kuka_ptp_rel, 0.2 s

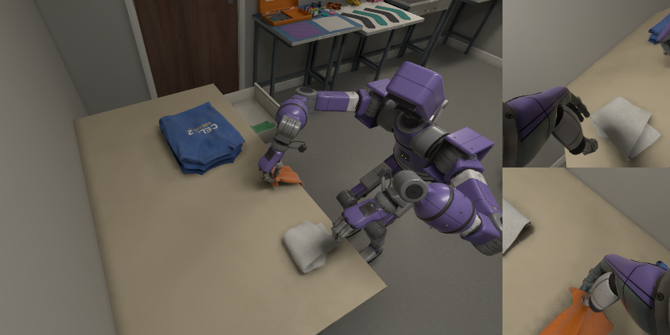R joints 132 30 -78 77 74 -88 45, 649 -124 863, -26 0 -96, 96 1 -26, 3, tips 12 41 123, 22 57 125, 5 60 125, -12 54 122. L joints 130 56 -67 104 69 -78 37, 618 216 947, 14 -2 -99, -98 17 -14, 43, tips 15 -18 124, 21 -76 126, 4 -76 126, -13 -76 122. Torso joints 221. Base. Camera 1089 473 1697, -34 -60 -73, -88 48 2

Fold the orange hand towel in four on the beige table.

R: PTP_REL {A1 0.79, A2 -2.35, A3 0.30, A4 -5.12, A5 -0.91, A6 0.89, A7 -2.83}
R: GRIP(0.4)
L: GRIP(42.9)
